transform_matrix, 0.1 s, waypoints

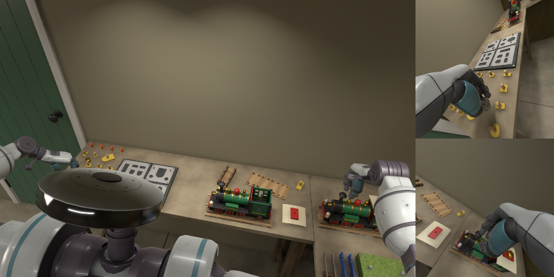R 601 -682 257, 0 -1 -100, 100 0 0, 16, tips 21 40 153, 34 76 155, 9 76 155. L 592 574 70, 4 -4 -100, -64 77 -6, 6, tips 21 -44 153, 34 -71 155, 9 -70 154. Base. Camera -212 -284 1115, 75 15 -64, 21 -98 1
right matrix: 0.002 1.000 -0.002 0.601 1.000 -0.002 -0.006 -0.682 -0.006 -0.002 -1.000 0.257; gripper: 0.016; thumb: 0.021 0.040 0.153; index: 0.034 0.076 0.155; middle: 0.009 0.076 0.155
left matrix: -0.768 -0.639 0.037 0.592 -0.640 0.767 -0.042 0.574 -0.002 -0.056 -0.998 0.070; gripper: 0.006; thumb: 0.021 -0.044 0.153; index: 0.034 -0.071 0.155; middle: 0.009 -0.070 0.154
base: 0.000 0.000 0.000

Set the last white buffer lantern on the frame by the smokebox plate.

right matrix: -0.005 1.000 0.001 0.601 1.000 0.005 -0.004 -0.682 -0.004 0.001 -1.000 0.257; thumb: 0.022 0.038 0.153
left matrix: -0.776 -0.630 0.037 0.597 -0.631 0.775 -0.044 0.483 -0.001 -0.057 -0.998 0.126; gripper: 0.000; thumb: 0.022 -0.050 0.151; index: 0.033 -0.067 0.153; middle: 0.009 -0.069 0.154
